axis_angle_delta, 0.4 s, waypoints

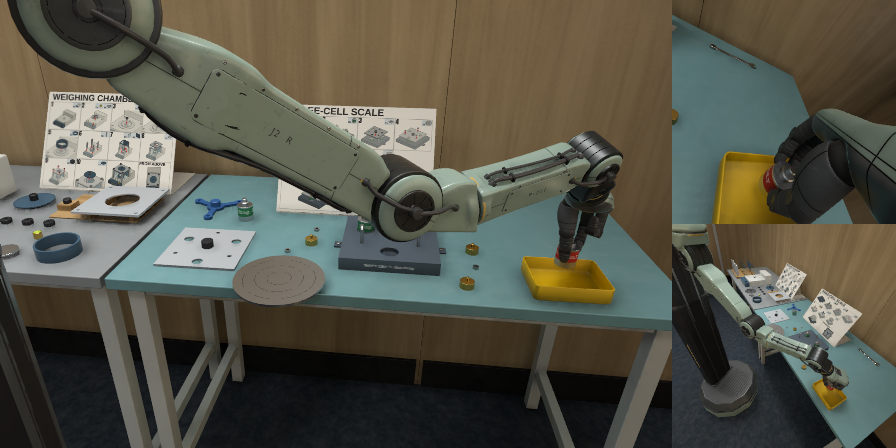R 859 -51 942, 4 2 -100, 93 36 4, 31, tips 19 30 148, 31 80 150, 8 81 150, -13 52 68. Base. Camera 19 -536 1405, 47 77 -44, 86 -52 0

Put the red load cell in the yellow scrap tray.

position: 0.8 -0.4 -0.4; rotation: -0.30 -0.93 -0.19 0.7; gripper: 1.6; thumb: 0.1 2.1 -0.6; index: -0.1 -0.9 -0.2; middle: 0.0 -1.1 -0.4; ring: 0.0 0.0 0.0
base: 0.0 0.0 0.0
